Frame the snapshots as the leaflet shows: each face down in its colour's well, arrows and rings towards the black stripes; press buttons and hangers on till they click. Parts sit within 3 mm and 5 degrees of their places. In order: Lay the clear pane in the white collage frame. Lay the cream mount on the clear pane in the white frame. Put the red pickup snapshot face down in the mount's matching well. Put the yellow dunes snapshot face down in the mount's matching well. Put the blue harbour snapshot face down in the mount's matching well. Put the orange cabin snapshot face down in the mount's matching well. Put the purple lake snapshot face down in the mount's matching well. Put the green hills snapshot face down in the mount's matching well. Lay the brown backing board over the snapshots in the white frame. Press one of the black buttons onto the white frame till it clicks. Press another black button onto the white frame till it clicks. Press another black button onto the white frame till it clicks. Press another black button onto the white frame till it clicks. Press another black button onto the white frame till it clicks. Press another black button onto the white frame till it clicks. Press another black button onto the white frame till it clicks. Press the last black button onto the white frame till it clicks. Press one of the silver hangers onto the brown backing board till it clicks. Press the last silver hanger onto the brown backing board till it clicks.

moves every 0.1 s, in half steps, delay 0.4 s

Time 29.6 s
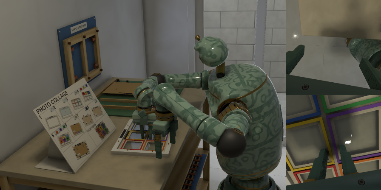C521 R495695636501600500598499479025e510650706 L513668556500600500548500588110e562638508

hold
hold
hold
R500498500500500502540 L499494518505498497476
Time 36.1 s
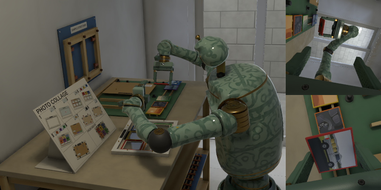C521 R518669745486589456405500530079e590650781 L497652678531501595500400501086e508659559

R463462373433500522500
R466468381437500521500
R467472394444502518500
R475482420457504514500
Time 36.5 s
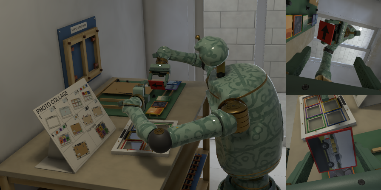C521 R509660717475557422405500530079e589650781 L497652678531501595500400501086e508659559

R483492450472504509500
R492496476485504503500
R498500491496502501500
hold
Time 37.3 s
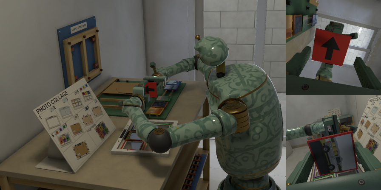C521 R500651684469500405405500531079e575648780 L497652678531501595500400501086e508659559

hold
L500500498
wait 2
L502498500
L505502505502500498504
L511510518504502499500
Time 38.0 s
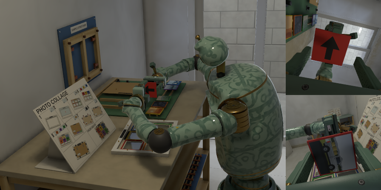C521 R500651684469500405405500531079e575648780 L497652678531501595500400501086e508659559

L515512529504504499500
L514506533
L513502529
L510500522
L507498516
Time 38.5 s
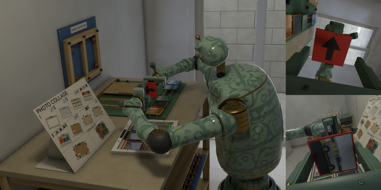C521 R500651684469500405405500531079e575648780 L498653680531499595499400499090e508661560

L502498509
hold
hold
L502498498500500500484
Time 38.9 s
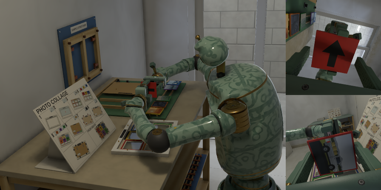C521 R500651684469500405405500531079e575648780 L500654686533498594499400498090e507663566

hold
hold
hold
hold
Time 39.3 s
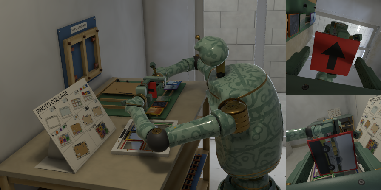C521 R500651684469500405405500531079e575648780 L501654687532498595499400498090e507662567

L502498500500500500493
L502498500500500500504
hold
hold
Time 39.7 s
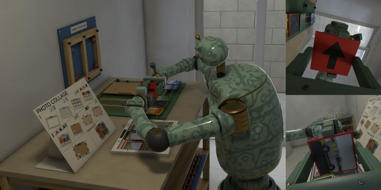C521 R500651684469500405405500531079e575648780 L501654687532498595499400498079e507662566

hold
hold
R502498500500500500515
hold
hold
R500500498 L500500498
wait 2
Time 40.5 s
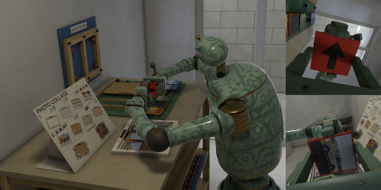C521 R500651684469500405405500531088e575648780 L501654687532498595499400498079e506662567

R504498509
R511498527
R516502542509500498500 L500498492
R521510553526500493500 L494500477
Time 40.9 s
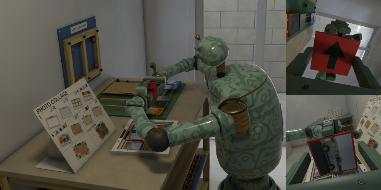C521 R500651684469500405405500531094e575648780 L501654687532498595499400498079e507662566

R518522546546498484500 L485504452489500504500
R510534530563500477500 L474512424465498512500
R504540519574500475500 L471518405441496519500
R505540517578500474500e447444490 L470524401428496523500e513410462
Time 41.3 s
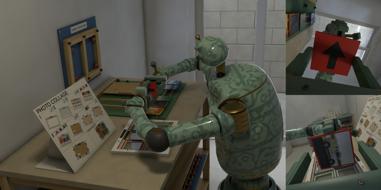C521 R501651690469502405405500531094e580649780 L500654686532498595499400498079e507662566

R504540521578502474500e438428482 L468528400424494524500e536352472
R503538525578502474500 L462538399422492524500e542332494
R509538526578500474500e422422463 L462534391420492524500e548352513
R510536522578500474500 L466538390419494521500e537394529
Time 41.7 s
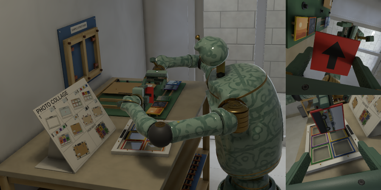C521 R504658697473545415405500530094e580646780 L496656672530522593506402521079e509648554

R506544522574500475500 L466542392419494521500
R508560520563498479500 L466546392419494521500
R508568514543498486500 L470558401425494518500e509460547
R505560507520500494500 L476578422441496513500e491494539
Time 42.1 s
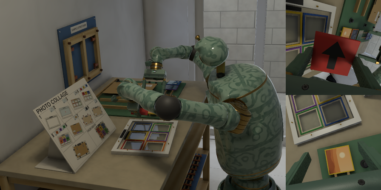C521 R505667702485588455405501532094e566631775 L489664650519572567519430569079e517620552

R502542502 L485588448460498509500
L494574477
R502502498 L501546496
L502520500500500502500
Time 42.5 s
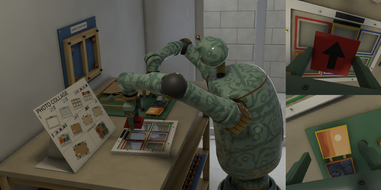C521 R506679707499600498405500532094e552619764 L481674627504598518521481596079e522606560

hold
R502500500
hold
hold
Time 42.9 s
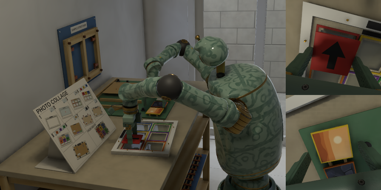C521 R506684707500600500405500532094e550621764 L479688620500600501521499598079e518609564

R502512500 L502508500
R502524502 L500518502
R502530502 L500520502498500498500
R502530502 L500518500
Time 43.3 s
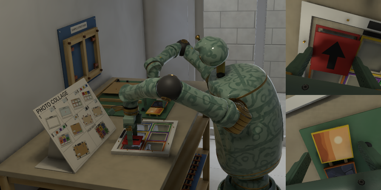C521 R506684707500600500405500532094e550621764 L479689620500600500520500598079e518609564

R502526500 L502516500
R502518500 L502512500
hold
L500500500
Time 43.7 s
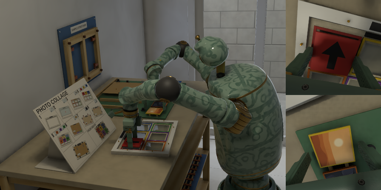C521 R506690707500600500405500532094e550623765 L479693621501600500520500598079e517611564

hold
hold
hold
hold
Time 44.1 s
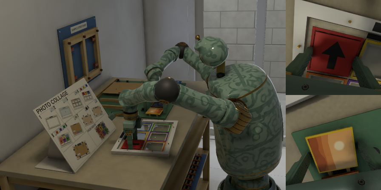C521 R507693707500600500405500532094e549625765 L479695621501600500520500598079e516612565

R500500500500500500480 L502500498500500500510
L502500498500500500507
hold
hold
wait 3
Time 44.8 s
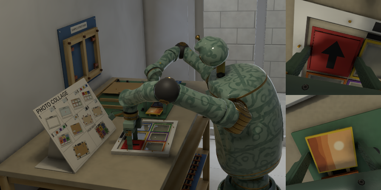C521 R506693707500600500405500532094e549625765 L479695620501600499520500598086e516612565

hold
R502498498502500500493
R502498498502500500504
hold
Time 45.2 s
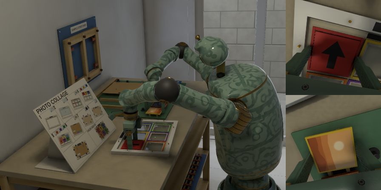C521 R506693707500600500405500532079e549625765 L479695620501600499520500598086e516612565

hold
R500490500 L500490500
R500474500 L500474500
R497446495493500503500 L501444504504502501500
R490418486483500505500 L500412508511502498500
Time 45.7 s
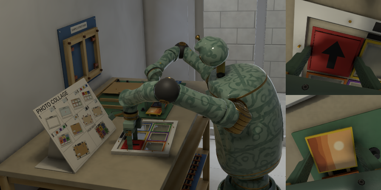C521 R507693707500600501405500532079e549624765 L479695620501600499520500598086e516612565

R477412471463500511500 L497406524528502493500
R464426454444500518500 L493422546553502488500
R456444445433500522500 L491442559568504484500
R452450442428500525500e527552530 L490450563575504482500
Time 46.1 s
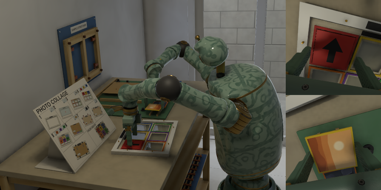C521 R506685707498600497405500532079e550623765 L479687621501600502521498598086e518610564

R452450444426500527500e524552525 L490452563575506482500e482572458
R454450444426500527500e516552521 L490452561575506480500
R455452447426500525500 L491452559575504480500
R455454449426500525500 L489456557575504478500
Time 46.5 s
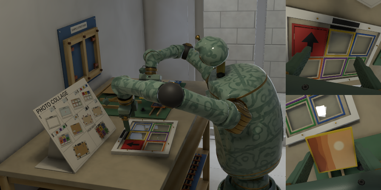C521 R498670696486590458405501532079e556628770 L477671631510591539522459589086e519613555

R456456453428500525500 L490456555575504478500
R459462458430502523500 L490458555575504478500
R466472467443502520500 L496466564565502480500
R475482479459502513500 L510478585546502484500
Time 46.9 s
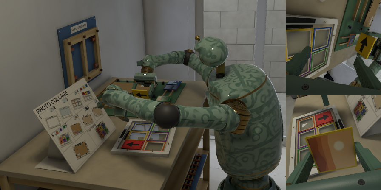C521 R488660685474552419405500530079e559638774 L475661644524556580515417554086e514630549

R488488490476502508500 L520486585526502491500
L520494567e491514539
L513500537504498499500e496502520
L507500516
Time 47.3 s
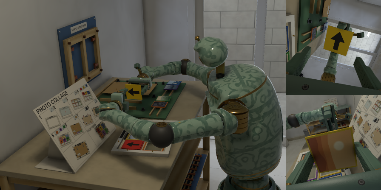C521 R480652676470508405405500530079e555652773 L474653657531508595502400508086e509650553

hold
hold
hold
L506500511500500500504
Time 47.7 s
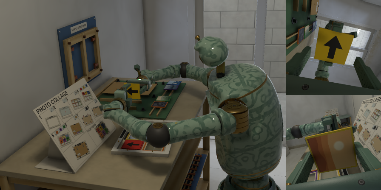C521 R479651676469500405405500531079e553656772 L477651669531500595499400500086e507655561

L510500524
L512500531500502500500
L510500530
L511500529
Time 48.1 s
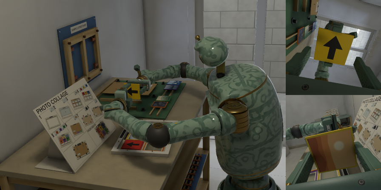C521 R479651675469501405405500531079e553656772 L477651670531499595499400500087e507655562

L508498522
L506498513
hold
hold
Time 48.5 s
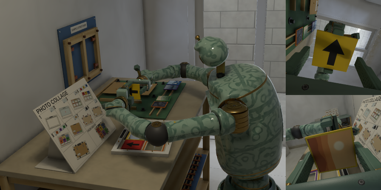C521 R479651676469501405405500531079e553656772 L479652676532499595499400500090e506656566

hold
L502498498500500500484
hold
hold
hold
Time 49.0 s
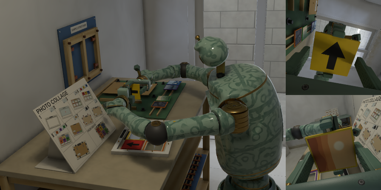C521 R479651675469501405405500531079e553656772 L480652679532499595499400500090e505656568

L502498500500500500493
L502498500500500500504
hold
hold
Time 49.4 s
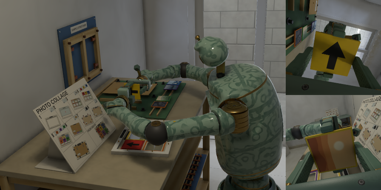C521 R479651675469501405405500531079e553656772 L480652678532499595499400500079e505656568

hold
hold
R500500498500500500515
hold
hold
R502498500
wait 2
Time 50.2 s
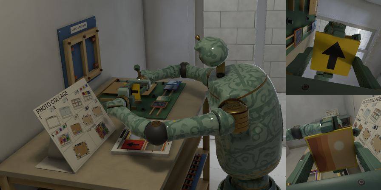C521 R479651675469500405405500531088e553656772 L480652679532500595499400500079e505656568

R504498509
R510498524
R521500553502500498500 L498500489
R533500584511500498500 L493500474
R545502606522500494500 L494506458487500506500
R551504616530500490500 L500518449461498515500
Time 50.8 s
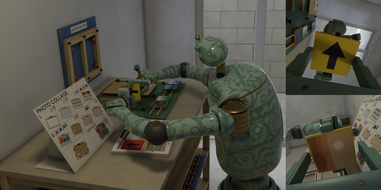C521 R479651676469500405405500531094e554656773 L480652679532499595499400500079e505656568

R554508620537500487500 L506528448437496521500
R556512623541500485500 L511536453426494523500
R556516625542500484500 L511540455425494522500
R556518625542500484500 L511540453423496522500
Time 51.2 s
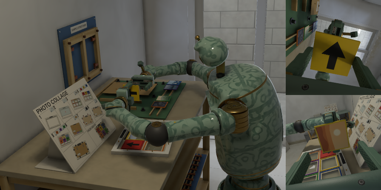C521 R485652692469508405405500531094e567653778 L479653674532503595500400503079e506654564

R556520625541500485500 L511540451423496522500e534380547
R555520627541500485500 L512540449421494522500e537390562
R557520627542500484500 L512540449421494522500e537410572
R555520627542500484500 L510542447421496520500e537426586
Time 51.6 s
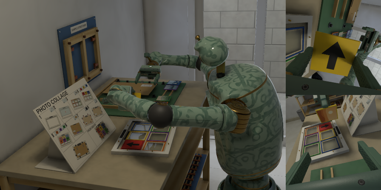C521 R497654718471538412405500532094e583649781 L480660663524552582514415551079e510631559

R555520629542500484500 L509554451430496515500e520462577
R557520627541498485500 L509576465447496512500
R557520627544500484500 L506584479468498508500
R557520629544500484500 L506568491485500503500
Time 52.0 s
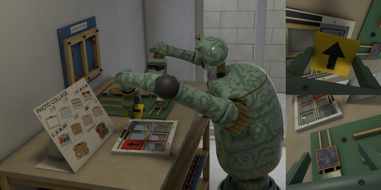C521 R508659745475564427405500532094e590648781 L482669652510591540521459589079e517608570

R559522629542500484500 L504540499
R559522627541500485500
R559524629541500485500
R559526629544500484500 L502498500
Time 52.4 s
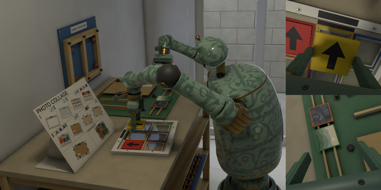C521 R520663772483585450406500533094e592648781 L483684644500600501520499598079e519605584

R551538616539500485500e515482497
R541556593531500488500e523484496
R527562562522500492500
R513556529
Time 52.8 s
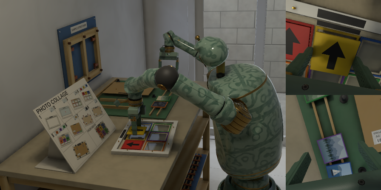C521 R531668800491597476406500533094e593646781 L484689644500600500521500598079e518607585

R503536507
R500514500
hold
hold
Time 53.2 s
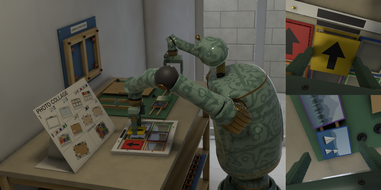C521 R540679820500600498406501534094e597644780 L484689644500600500521500598079e518607585

R500512500 L502508500
R500526500 L502518498
R498532500 L502522498
R498530498 L500520498
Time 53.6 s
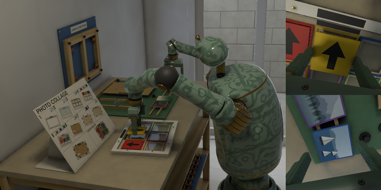C521 R540684821500600500406500534094e598644780 L484689644500600500521500598079e518607585

R500524498 L500516498
R500518500 L500512498
L502506500
R500502498 L502502500
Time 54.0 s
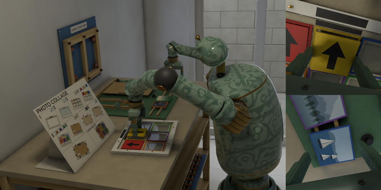C521 R540689821501600500406501534094e599645780 L484692644500600500521500598079e517608585

hold
hold
R502498500500500502480 L500500500500500500510
L500500500500500500507
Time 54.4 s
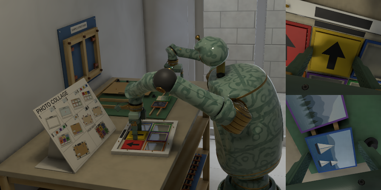C521 R540693821500600500406500534094e599645780 L484695643500600500521500598079e516609586

hold
hold
hold
R500498500500500500493
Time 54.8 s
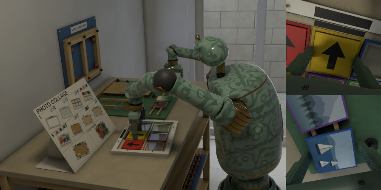C521 R540693820500600500406500534085e600645780 L484695643500600500521501598079e516609586

R500498500500500500504
hold
R500496498 L502496498
R500482498 L502482498
R501462496 L502460500
R494434477494500501500 L501426504506500499500
R485416450485500505500 L504404509517502497500
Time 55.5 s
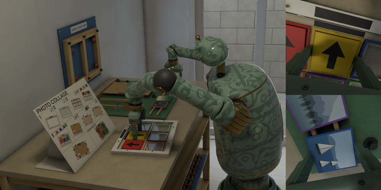C521 R540693821500600499406500534079e600645780 L484695643500600500521500598086e516609586

R474428414474500509500 L510414520540504491500
R466450381465500514500 L514436533562504485500
R460462366459498515500 L515452538573504481500
R459466364457498514500 L517454538577506480500
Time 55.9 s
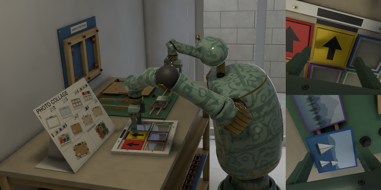C521 R539683817499600496406500534079e599644780 L484684644500600503521497598086e518606584

R459470364457500514500 L517452538577506480500
R459470362456500516500 L517452538575506480500e483598430
R459470364454500516500 L518454536575506478500e484606446
R459470364454500516500 L516454534575506478500
